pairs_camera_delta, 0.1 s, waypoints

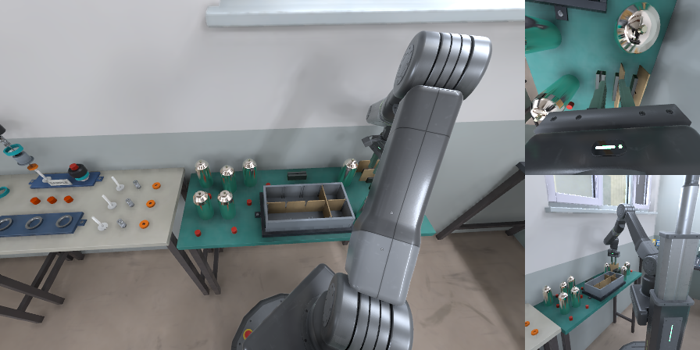R 431 -27 872, -1 66 75, -26 -73 64, 22. Base. Camera 745, 0 -66 -75

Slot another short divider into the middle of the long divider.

position x=+30 y=-13 z=+19 rotation rx=+0.3 ry=+7.6 rz=+8.4 | base forward=+0 left=+0 turn_left=+0.0
